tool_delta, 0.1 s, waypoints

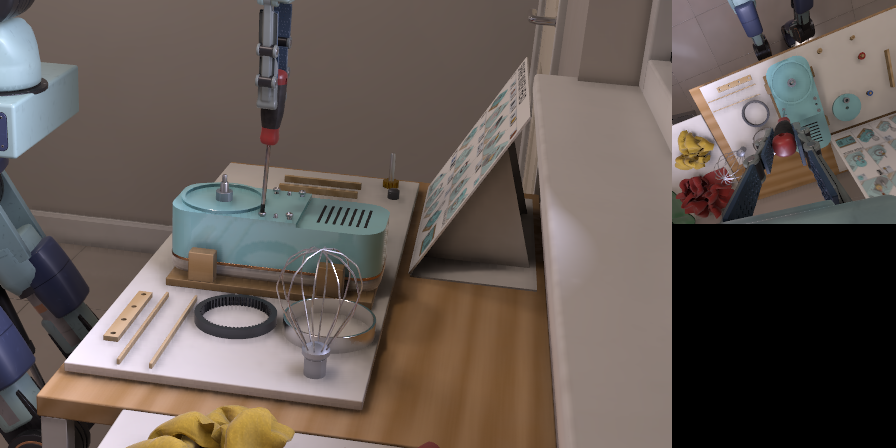R -62 343 1393, -1 100 1, 25 -1 97, 31. Base. Camera 1366, 2 35 93, 100 -6 0

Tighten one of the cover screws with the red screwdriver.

R501498504501500516491 B500500500
